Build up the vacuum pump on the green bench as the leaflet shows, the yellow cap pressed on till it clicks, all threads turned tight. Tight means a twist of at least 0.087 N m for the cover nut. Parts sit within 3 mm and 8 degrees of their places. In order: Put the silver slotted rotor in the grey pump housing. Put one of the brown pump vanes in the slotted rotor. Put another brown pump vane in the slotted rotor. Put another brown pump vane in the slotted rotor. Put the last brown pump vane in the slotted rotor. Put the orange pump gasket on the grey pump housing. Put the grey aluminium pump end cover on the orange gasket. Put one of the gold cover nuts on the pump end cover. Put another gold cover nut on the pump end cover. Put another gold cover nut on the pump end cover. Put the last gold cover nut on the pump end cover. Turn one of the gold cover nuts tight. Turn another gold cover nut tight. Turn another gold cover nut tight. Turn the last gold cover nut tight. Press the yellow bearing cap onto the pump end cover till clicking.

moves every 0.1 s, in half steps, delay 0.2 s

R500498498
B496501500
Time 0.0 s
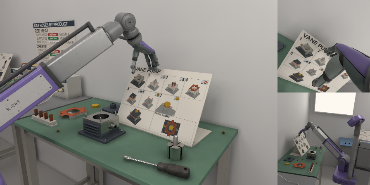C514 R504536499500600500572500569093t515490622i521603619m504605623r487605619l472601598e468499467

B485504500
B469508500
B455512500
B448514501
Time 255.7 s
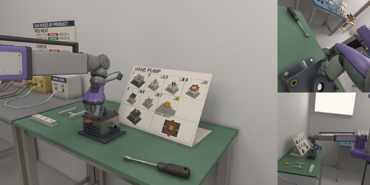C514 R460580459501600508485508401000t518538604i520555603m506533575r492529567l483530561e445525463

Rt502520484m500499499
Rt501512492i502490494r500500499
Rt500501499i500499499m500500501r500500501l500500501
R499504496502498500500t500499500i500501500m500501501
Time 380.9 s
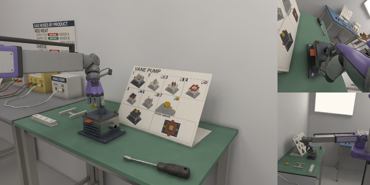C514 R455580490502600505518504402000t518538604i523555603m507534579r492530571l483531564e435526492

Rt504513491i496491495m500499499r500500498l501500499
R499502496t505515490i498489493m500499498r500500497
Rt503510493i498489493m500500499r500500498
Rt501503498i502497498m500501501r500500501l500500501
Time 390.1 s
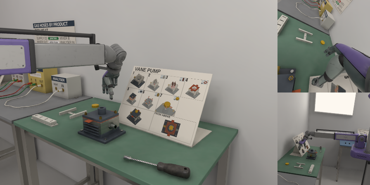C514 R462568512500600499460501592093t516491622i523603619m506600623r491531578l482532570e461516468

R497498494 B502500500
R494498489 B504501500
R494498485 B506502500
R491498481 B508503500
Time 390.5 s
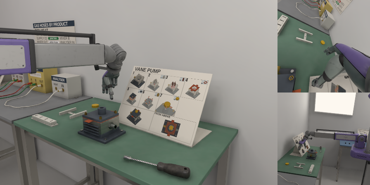C514 R462568512500600499460501592093t515490622i524604619m506605623r491531578l482532570e461517468

R489498479 B510503500
R486498476 B512503500
R486498472 B513504500
R485498468 B514504500
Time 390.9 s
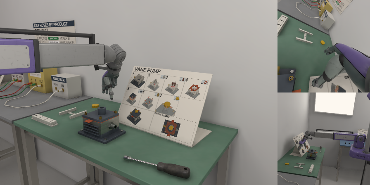C514 R462568512500600499460501592093t515490622i524604619m506605623r491531578l482532570e461517468

R483498468 B515505500
R483498466 B516505500
R481498466 B516505500
R483498466 B516504500
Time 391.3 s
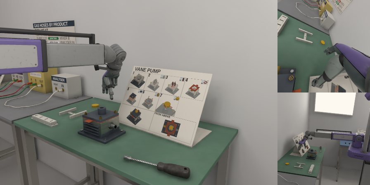C514 R462568512500600500460501592093t515490622i524604619m506605623r491531578l482532570e460517468

R483496468 B515504500
R484498470 B514504500
R484498472 B513504500
R486498474 B511504500
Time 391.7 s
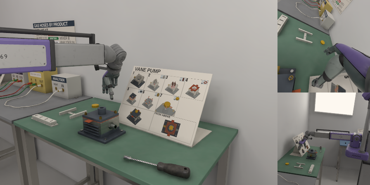C514 R462568512500600499460501592093t515490622i524604619m506605623r491531578l482532570e460516468

R491498479 B509503500
R491496481 B508502500
R494496487 B506502500
R497498490
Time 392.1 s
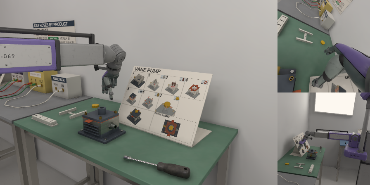C514 R461568512500600499460501592093t515490622i524604619m506605623r491531578l482532570e460516468

B501500500
hold
hold
hold
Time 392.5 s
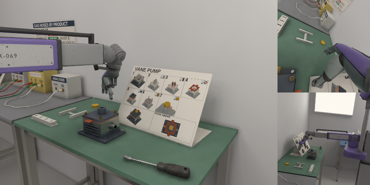C514 R461568511500600499460501592093t515490622i524604619m506605623r491531578l482532570e460516468

hold
R490500518500502500500t500503500i500497501m500497500
R479504539500504500500t500507500i500494502m500494500
R463516568500506500500t500510500i500491503m500491500
R456528585502508500500t500511500i500490503m500489500
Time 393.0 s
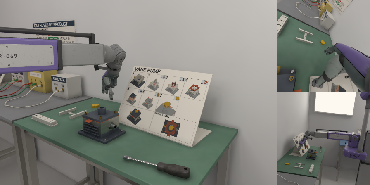C514 R461568512500600499460501592093t515491622i524603619m506605623r491531578l482532570e460516469

R449536596502508500500t500511500i500490502m500489500
R448536601502508500500t500508500m500494500
R448534601502508500500t500511500i500495501m500495500r500500498l500500499
R448536599502508500500t500498500m500499500r500500499l500500501
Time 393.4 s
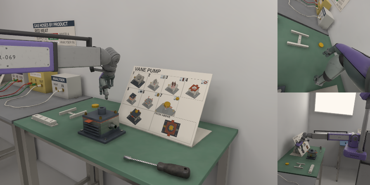C514 R453573528500600499465501593074t515503622i524592622m506593623r491531578l482532570e453521482

R448536601502508500500t500499500i500497500m500496500
R448536601502510500500t500499500
R450534600502510500500i500499500m500498500
R449534594504508499500t501519498i499491501m500490499r500499497l501500498
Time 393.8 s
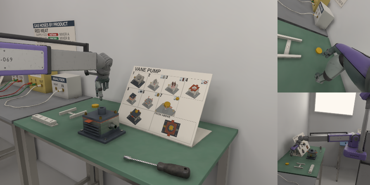C514 R444581547500600499469501595065t515507622i524587623m506588623r491531578l482532570e444527500

R457534579504506499500t499500500i500499500m500499500r499500500l501500500
R470528555502506500500t500504500i500498500m500498500r500500499
R484518531t499492500i500504499m500504500r500500501
Ri500503499
